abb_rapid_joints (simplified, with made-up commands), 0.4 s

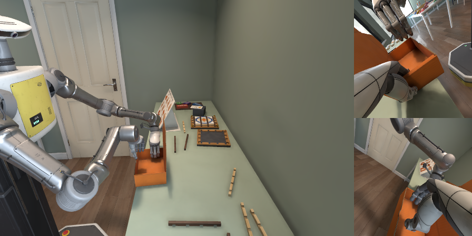R joints 43 20 -65 107 47 -59 1, 489 136 913, 0 8 -100, 14 99 8, 48, tips 13 19 134, 25 83 135, 6 83 135, -11 84 131. L joints 26 43 -32 87 83 -71 -66, 575 280 809, 0 -1 -100, -4 100 -1, 3, tips 20 -54 130, 26 -73 135, 7 -74 134, -12 -74 131. Torso joints 836. Base. Camera 651 -824 1524, 7 92 -39, 100 -9 -2
T_ROB_R: MoveAbsJ [43.0,19.6,-64.6,107.1,47.3,-59.1,1.3], v10, fine, tool0;
T_ROB_R: g_MoveTo 47.6;
T_ROB_R: Set_thumb [13.4,18.9,134.0];
T_ROB_R: Set_index [25.0,82.7,135.3];
T_ROB_R: Set_middle [6.1,82.7,135.0];
T_ROB_R: Set_ring [-11.2,83.9,131.3];
T_ROB_L: MoveAbsJ [25.7,42.7,-31.8,86.7,83.1,-71.3,-66.3], v10, fine, tool0;
T_ROB_L: g_MoveTo 3.3;
T_ROB_L: Set_thumb [19.5,-54.3,130.1];
T_ROB_L: Set_index [25.6,-73.4,135.0];
T_ROB_L: Set_middle [6.7,-74.2,134.1];
T_ROB_L: Set_ring [-11.6,-74.3,130.8];
Set_torso [836.2];
Set_base [0.0,0.0,0.0];

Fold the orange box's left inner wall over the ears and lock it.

T_ROB_R: MoveAbsJ [45.9,14.3,-64.9,98.8,48.4,-56.2,-1.2], v150, fine, tool0;
T_ROB_R: g_MoveTo 47.8;
T_ROB_R: Set_thumb [13.7,19.1,134.1];
T_ROB_R: Set_index [25.1,83.4,135.2];
T_ROB_R: Set_middle [6.1,82.8,134.9];
T_ROB_R: Set_ring [-11.2,83.8,131.3];
T_ROB_L: MoveAbsJ [31.6,39.4,-32.6,76.8,84.2,-72.8,-71.1], v100, fine, tool0;
T_ROB_L: g_MoveTo 0.0;
T_ROB_L: Set_thumb [16.5,-77.3,116.0];
T_ROB_L: Set_index [23.1,-51.7,127.8];
T_ROB_L: Set_middle [6.4,-66.4,131.0];
T_ROB_L: Set_ring [-10.6,-69.3,129.7];
Set_base [0.1,0.1,0.0];
